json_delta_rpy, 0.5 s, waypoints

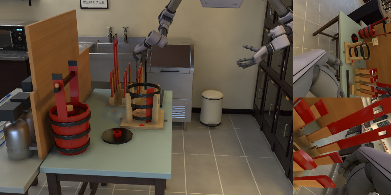R 122 -513 241, -50 -7 -87, 13 -99 0, 33, tips 15 23 124, 23 71 125, 5 71 125, -11 40 66, -27 38 59. L 278 163 363, -30 -95 -8, -72 17 67, 96, tips 15 12 123, 26 -105 124, 5 -106 125, -16 -106 122, -40 -102 103. Base. Camera 2154 190 795, -89 -29 -37, -31 95 0

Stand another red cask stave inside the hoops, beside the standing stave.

{"right": {"position": {"x": 1.6, "y": 2.4, "z": -31.6}, "rotation": {"roll": 0.1, "pitch": 0.0, "yaw": 5.7}, "grip": 0.19, "thumb": {"thumb_x": 0.1, "thumb_y": 7.7, "thumb_z": 0.0}, "index": {"index_x": -1.4, "index_y": -10.0, "index_z": 0.1}, "middle": {"middle_x": 0.0, "middle_y": -7.0, "middle_z": 0.0}, "ring": {"ring_x": -0.1, "ring_y": 0.0, "ring_z": 0.1}, "little": {"little_x": -0.4, "little_y": 0.2, "little_z": -0.6}}, "left": {"thumb": {"thumb_x": -0.1, "thumb_y": -0.1, "thumb_z": 0.0}, "index": {"index_x": 0.0, "index_y": 0.1, "index_z": 0.0}, "middle": {"middle_x": 0.0, "middle_y": 0.1, "middle_z": 0.0}}, "base": {"forward": 0.1, "left": 0.1, "turn_left": 0.0}}
